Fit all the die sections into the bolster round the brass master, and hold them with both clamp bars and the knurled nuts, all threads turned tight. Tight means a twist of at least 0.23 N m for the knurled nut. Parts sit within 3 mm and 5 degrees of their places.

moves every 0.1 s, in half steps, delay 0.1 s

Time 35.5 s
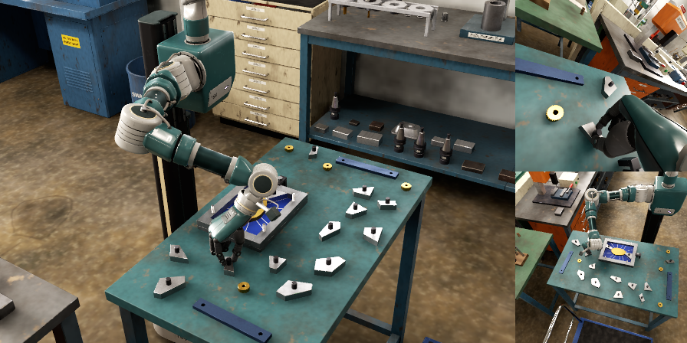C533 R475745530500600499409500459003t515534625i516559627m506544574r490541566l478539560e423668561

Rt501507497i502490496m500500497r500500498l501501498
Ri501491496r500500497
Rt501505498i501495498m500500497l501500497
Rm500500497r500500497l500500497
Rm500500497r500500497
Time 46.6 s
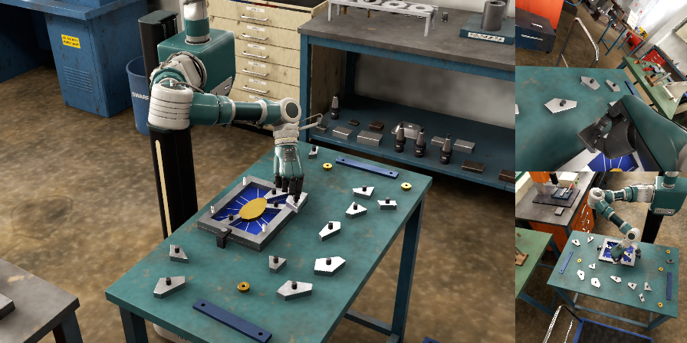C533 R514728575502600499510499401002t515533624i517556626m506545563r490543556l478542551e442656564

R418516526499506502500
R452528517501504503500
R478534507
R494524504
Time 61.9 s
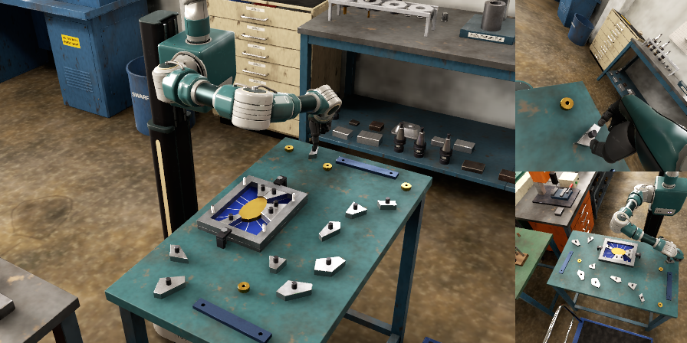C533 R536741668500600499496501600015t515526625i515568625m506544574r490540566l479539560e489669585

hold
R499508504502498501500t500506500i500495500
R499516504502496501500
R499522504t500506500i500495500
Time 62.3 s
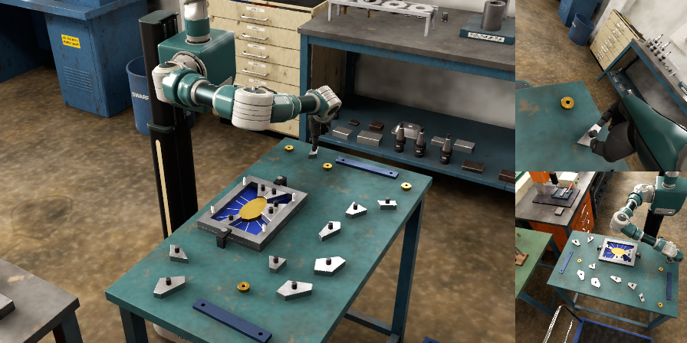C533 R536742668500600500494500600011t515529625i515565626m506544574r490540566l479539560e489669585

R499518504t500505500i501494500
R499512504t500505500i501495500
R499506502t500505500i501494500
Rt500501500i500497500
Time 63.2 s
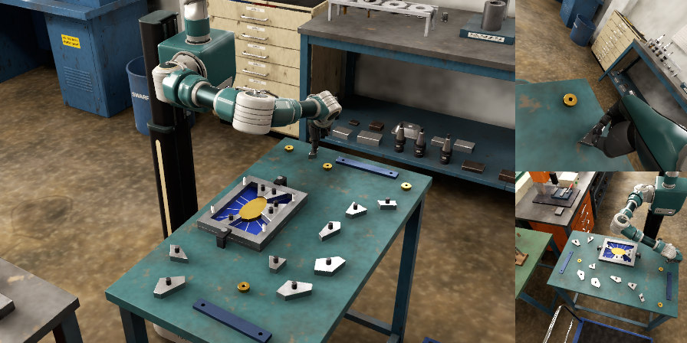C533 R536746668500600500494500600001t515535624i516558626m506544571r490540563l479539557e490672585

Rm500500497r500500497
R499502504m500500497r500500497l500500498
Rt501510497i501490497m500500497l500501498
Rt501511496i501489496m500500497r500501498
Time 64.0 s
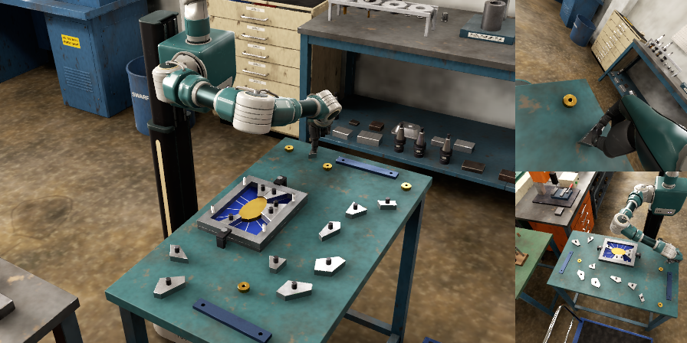C533 R536744668500600500494500600001t515535624i516558626m507544564r490541558l479540552e490672585

R496436494500498500500
R486430469500492500500t501511497r500502499l500501499
R473438439500486500500
R460460411500480500500
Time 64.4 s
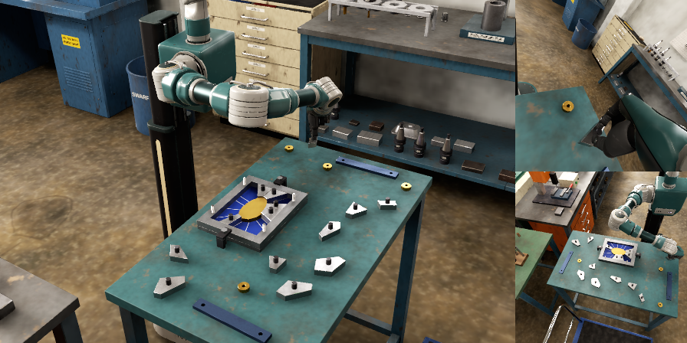C533 R534732664500600500490500600002t515535624i516558626m507545563r490542556l478542551e487666583

R452484398500474500500
R450498391499472502500
R450500391499472502500
R450500391499474502500
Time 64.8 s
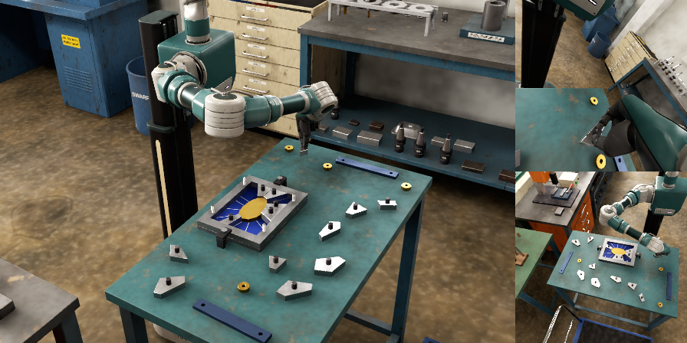C533 R525729642500600500473500596002t515535625i516558626m507545563r490543556l478542551e473667573

R450500391497474501500
R451500389497472501500
R451500389499472502500e440502478
R451502389499474502500e443502482
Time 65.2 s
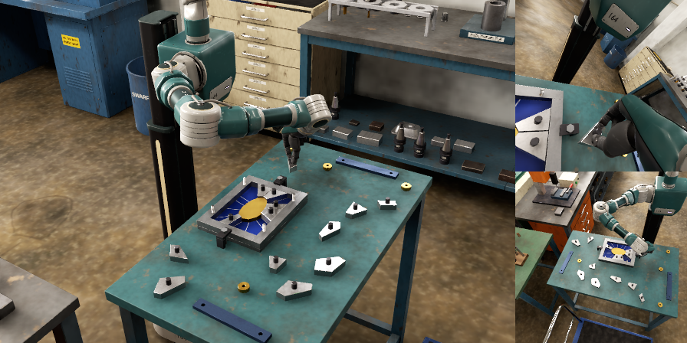C533 R515728619500600500455501590002t515535625i516558626m507545563r490543556l478542551e459669566

R451500389497474501500e446502485
R451500389497472501500e449502488
R451500389499472502500e457504491
R451500393499474502500e456504493
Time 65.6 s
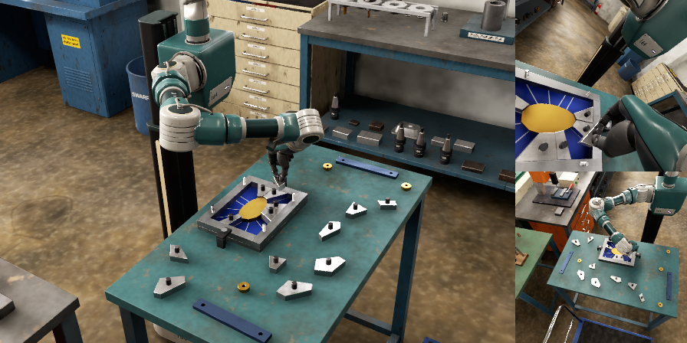C533 R506729596500600500440500580002t515535625i516558626m507545563r490543556l478542551e447669562

R454502398497476501500e466506494
R460510411497478501500e472506496
R467518431497482501500e482504498
R481530459497488501500
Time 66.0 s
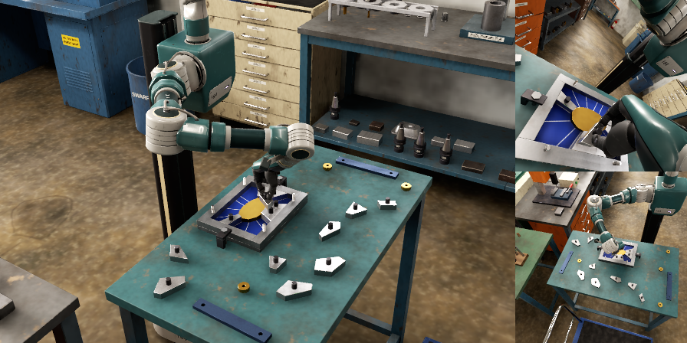C533 R496731574500600500427500568002t515535625i516558626m507545563r490543556l478542551e438670561

R493534485
R498524499
hold
hold
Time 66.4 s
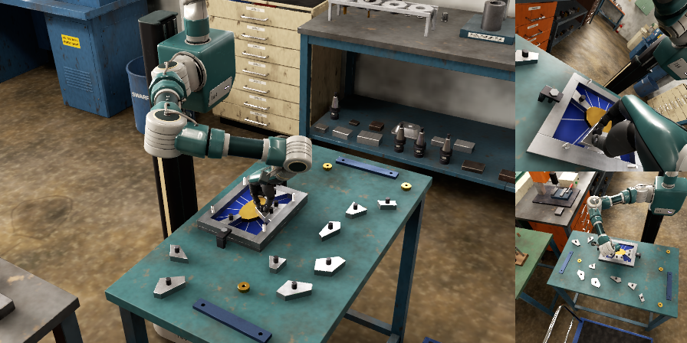C533 R496735572499600499425500566002t515535625i516558626m507545563r490543556l478542551e438672561

R499498504
hold
hold
R501504504500504500500
R501508504502506501500
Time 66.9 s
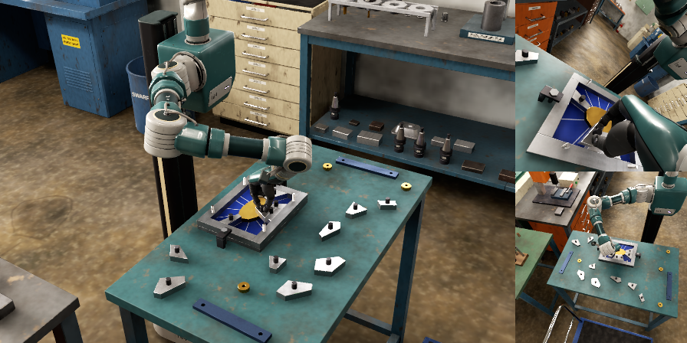C533 R496736572500600499426500567002t515535625i516558626m507545563r490543556l478542551e438672561

R499510504
R499508502
R499506502
R499504502
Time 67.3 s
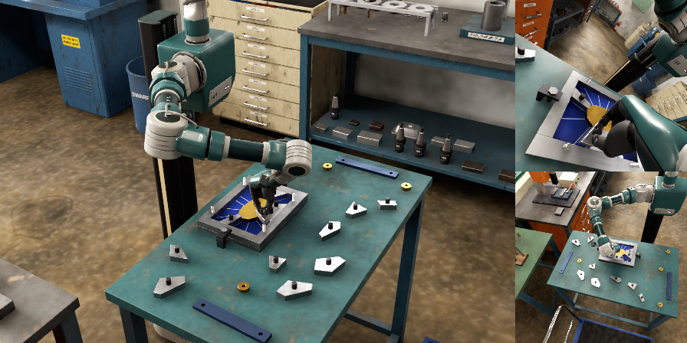C533 R496738572499600500427499568002t515535625i516558626m507545563r490543556l478542551e438673561

R502504501
R503504499
R502504501
R499506502
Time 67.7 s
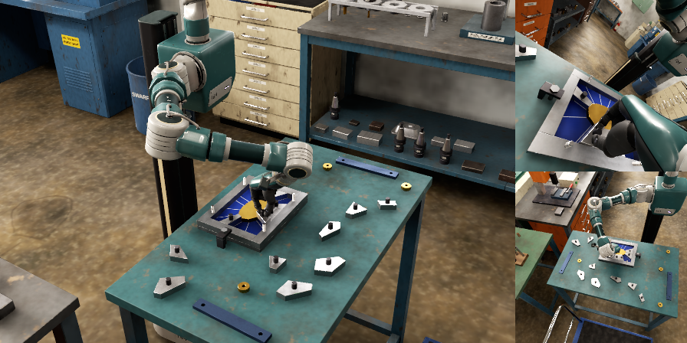C533 R496739572499600500427499568002t515535625i516558626m507545563r490543556l478542551e439673561

R499508504
R501510504
R501510504
R499510504
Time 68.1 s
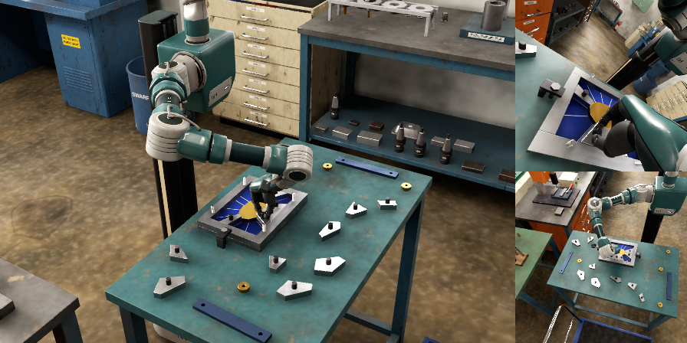C533 R496741572499600500427499568001t515535625i516558626m507545563r490543556l478542551e439674561

R499506504
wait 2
Rt501506498i501495498
R499498504t499500500i500500501
R499488504t500499500i500501500
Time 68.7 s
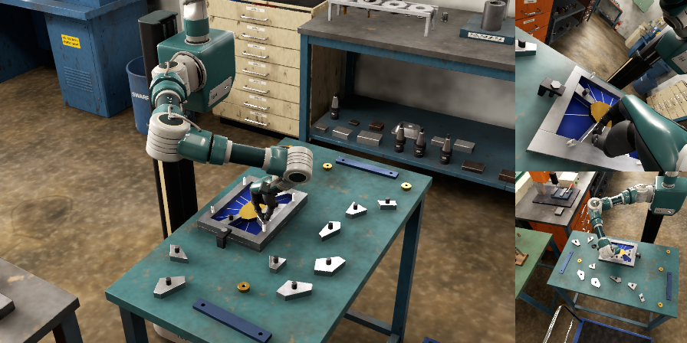C533 R496742572499600500427500568002t515535624i516558626m507545563r490543556l478542551e439675561

R499474502t500498500i500501500
R508456494500492500500t500498500i499502499
R519448481500480500500t500497500i499503500
R542464460500456500500t500493500i499508500m500498503r500498503l500499503e567462514
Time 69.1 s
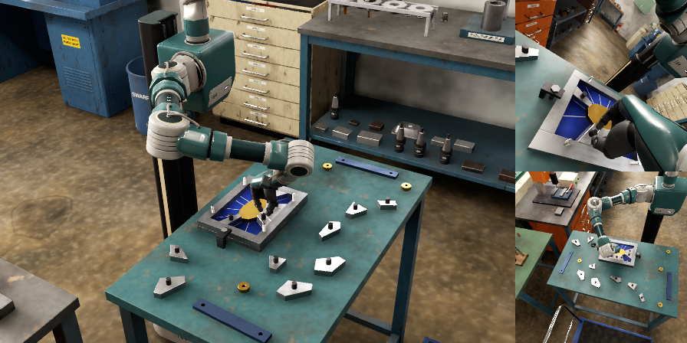C533 R497736571499600500424500565005t515532625i516560626m507545563r490543556l478542551e439673561

R561482437500434500500m500499503r500497504e598454524
R576494423498420499500m500499507r500498506l501498506e611456535
R578498418499414497500t500499500l500499503e603470539
R580500414499410497500l500500503
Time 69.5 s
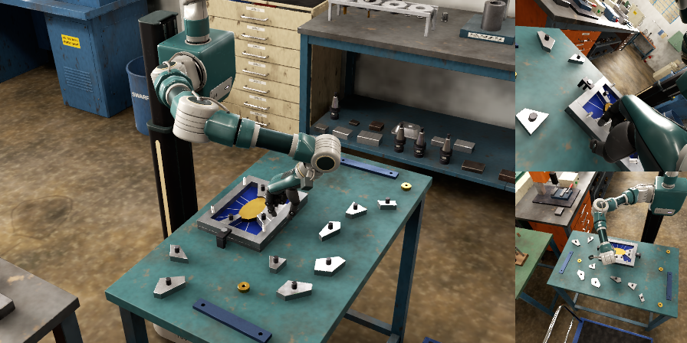C533 R512733555499600500401499517015t515526625i515568626m507543570r490540562l478540556e461664567

R578500413499410497500m500500502r500500502l500500502
R578502413496412499500m500500502r500500502
R577502417496414499500m500500502r500500502
R565512430496426499500m499500502r500500502l501500501
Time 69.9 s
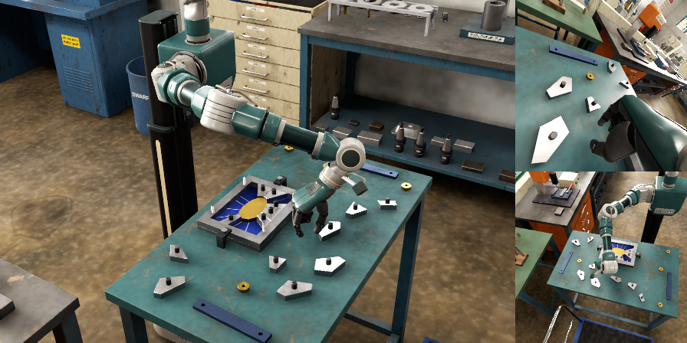C533 R527733539500600500407500463014t515526625i515568626m507543572r490540564l478540558e472664573

R550526444496440499500m499500502
R529536466497462497500
R514536484497482497500l500499501
R503524497
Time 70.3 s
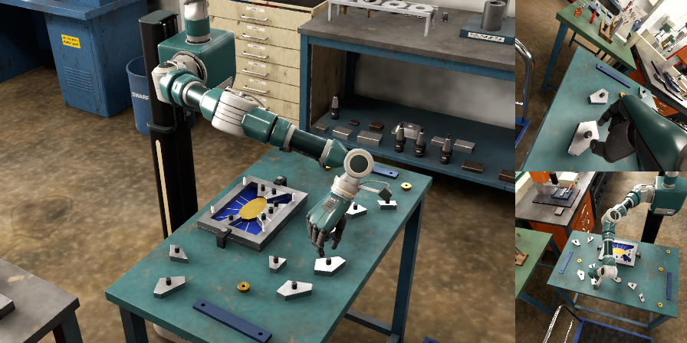C533 R536738529500600500426500433014t515526625i515568626m506543574r490540566l479540559e479668576

R499510502498498499500
hold
hold
hold
hold
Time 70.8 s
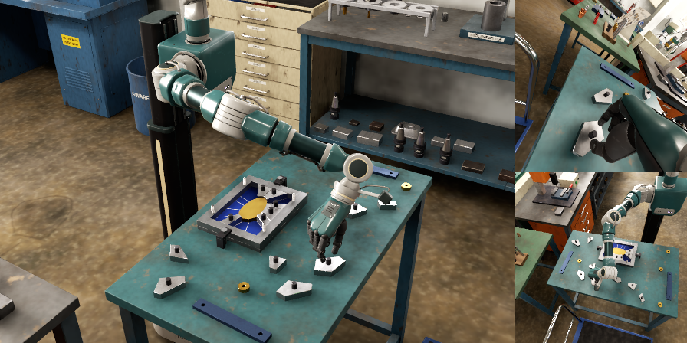C533 R537740529500600499427499432014t515526625i515568626m506543574r490540566l479539560e479670576

R497508503500498500500t500506500i500493500
R497518503500496500500
R497522503t500506500i500493500
R499516502t500505500i501493500
R499510504t500505500i501493500
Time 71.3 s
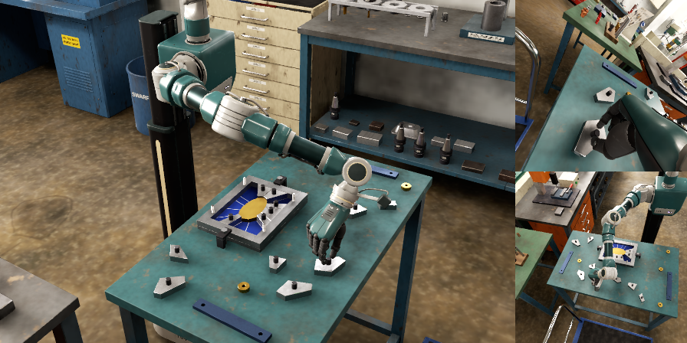C533 R537744529500600499428499430005t515532625i515561626m506543574r490540566l479539560e479672576

R499506504t500500499i501493499
Rt501504498
Rt501509497i501491497m501500498r500500498l500501498
R501502504500498500500t501511497i501492497m501500497r500500497l501500497
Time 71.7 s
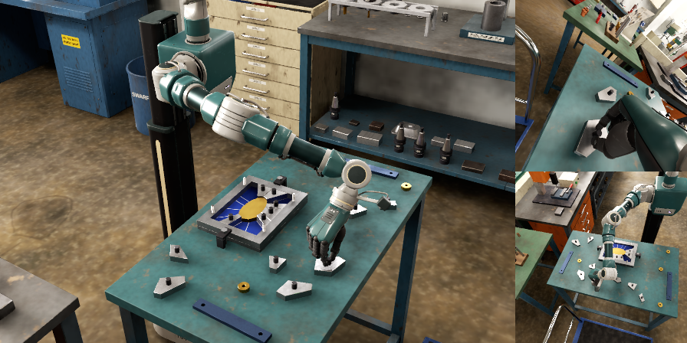C533 R536745529500600499428499431003t515532624i516557626m506543574r490540566l479539560e479672576

Rm500500497r500500497l501500497
R499502504t501509498m500500497r500500497l501501498
Rm500500497r500500497l500500498
Rm500500497r500500497l500500498
hold
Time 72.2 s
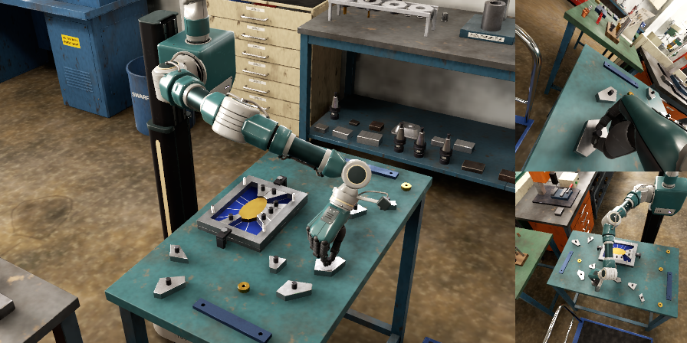C533 R537745529500600498429499430002t515533625i516557626m506543570r490540561l479540556e479672576

Rt501511497i502490497m500500497r500501498l500501498
Rt501513496i502487495m500500497r500501498l500501498
R499500504t501514496m500500497r500501498
R499488504m500501498r500501498l500501498
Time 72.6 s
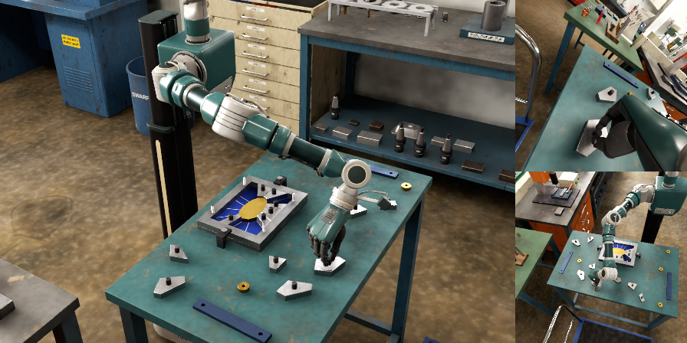C533 R537745529500600498429499430001t515534624i516556626m506544565r490541558l478541553e479672576

R499472504m500501498
R496446505m500501498r499501499
R490428511500494500500r499501499
R472430524500480500500
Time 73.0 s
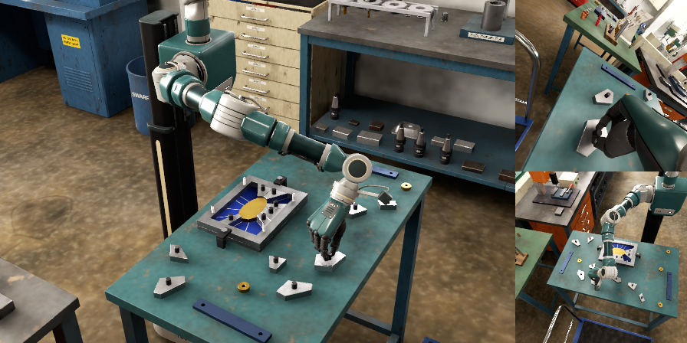C533 R536736529500600499430499429002t515534625i516557626m506545563r490542556l478541551e476667575

R454446539500466500500
R440462549500456500500
R428478557500448500500
R421490567500440500500e370504460
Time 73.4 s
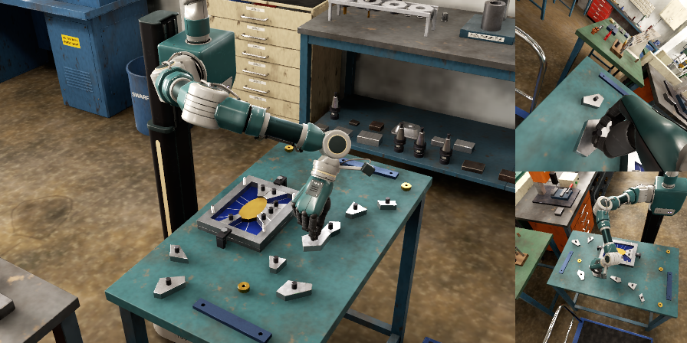C533 R526729536500600498449499414002t515534625i516557626m506545563r490542556l478541551e462658569

R410496574502432501500e357520466
R404496578502428501500e345536476
R401496581502426501500e338544491
R403496582500426500500
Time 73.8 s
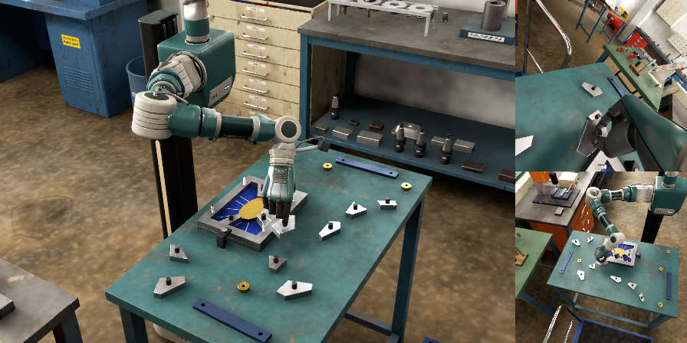C533 R508729551500600499495499400002t515534625i516557626m506545563r490542556l478541551e432660562

R414502573500434500500
R430510560502446501500
R455522537502466501500
R481532519500484500500
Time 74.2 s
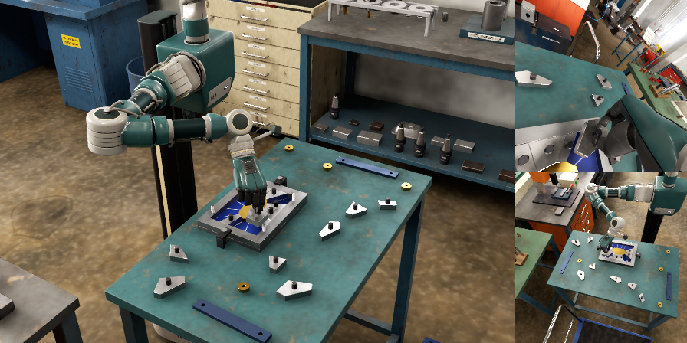C533 R491730564501600499537499407002t515534625i516557626m506545563r490542556l478541551e403672565

R495526507
R501510504
hold
hold
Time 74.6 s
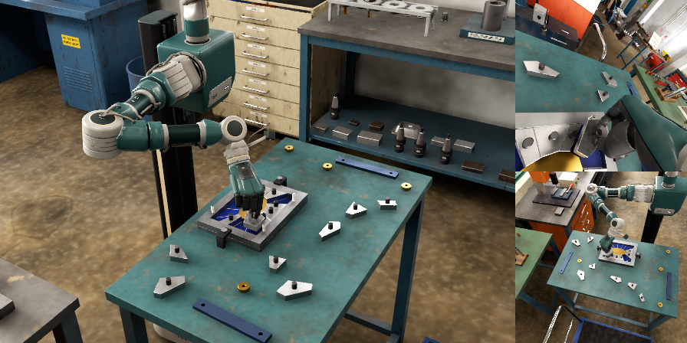C533 R490735565501600499541499409002t514534625i516557626m506545563r490542556l478541551e399675566

hold
R499496502
hold
R499500502499502502500
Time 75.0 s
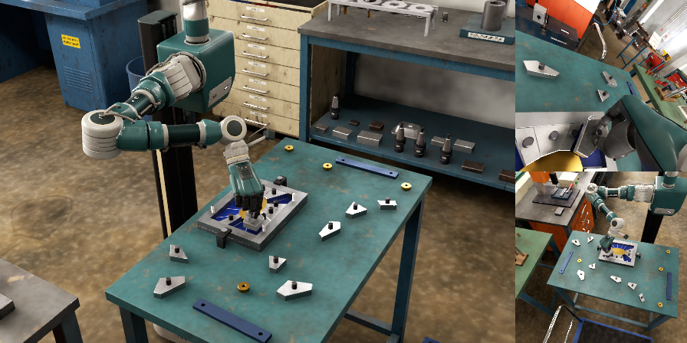C533 R490735565501600499540499409002t514534625i516557626m506545563r490542556l478541551e399675566

R501506504497504501500
R501508504
R499508504498502499500
R499506502
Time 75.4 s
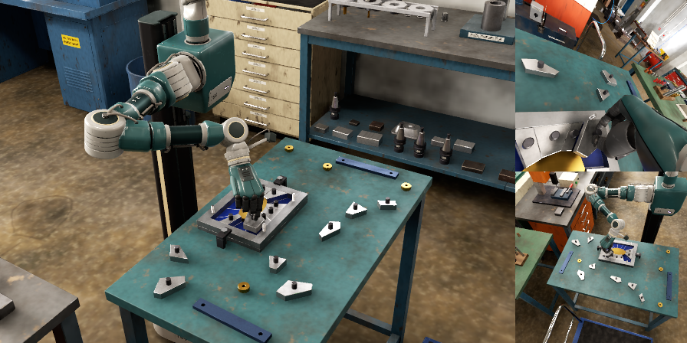C533 R490737565500600498539498408002t514534625i516557626m506545563r490542556l478541551e401674566

R499506502
R500502500
R501500498
R501500498
